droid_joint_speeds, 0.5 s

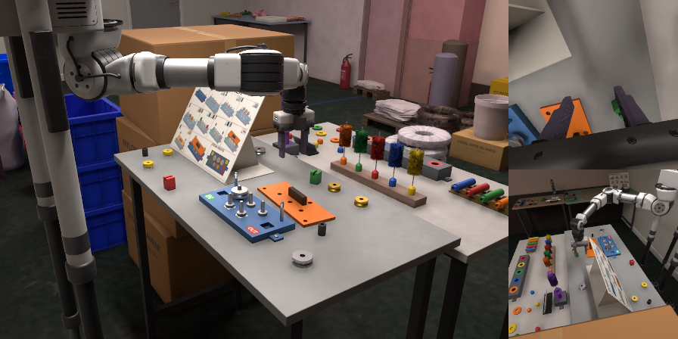R joints 50 93 -101 97 -88 79 -35, 765 -24 83, 0 -1 -100, 99 -15 0, 60. Torso joints 682. Base. Camera -27 -1035 550, 50 78 -38, 84 -55 0

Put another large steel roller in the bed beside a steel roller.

[-0.52, -0.05, 0.01, -0.24, 0.00, 0.01, 0.27, 0.46, 0.000, 0.000, 0.000, 0.000]
